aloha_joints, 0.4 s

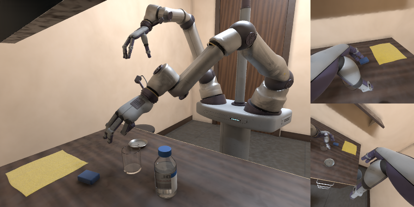R joints -20 7 99 -38 48 33, 507 -242 395, 0 0 -100, 100 0 0, 106, tips 16 -12 136, 28 115 137, 5 116 138, -18 116 134. L joints -12 58 83 -110 17 141, 748 21 125, 21 -45 -87, -91 -41 -1, 91, tips 17 2 137, 27 -105 138, 5 -106 138, -11 -31 88. Camera 952 565 352, -53 -81 -23, -83 56 -5
[-0.204, 1.011, 1.453, -1.920, 0.294, 2.468, 0.86, 0.017, 0.002, 0.137, 0.027, -0.105, 0.138, 0.005, -0.106, 0.138, -0.011, -0.031, 0.088, -0.345, 0.129, 1.728, -0.667, 0.841, 0.569, 1.00, 0.016, -0.012, 0.136, 0.028, 0.115, 0.137, 0.005, 0.116, 0.138, -0.018, 0.116, 0.134]

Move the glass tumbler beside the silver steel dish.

[-0.253, 1.001, 1.457, -1.739, 0.414, 2.150, 0.87, 0.017, 0.003, 0.137, 0.027, -0.106, 0.138, 0.005, -0.106, 0.138, -0.011, -0.031, 0.089, -0.345, 0.130, 1.728, -0.667, 0.842, 0.569, 1.00, 0.016, -0.012, 0.136, 0.028, 0.115, 0.137, 0.005, 0.116, 0.138, -0.018, 0.116, 0.134]
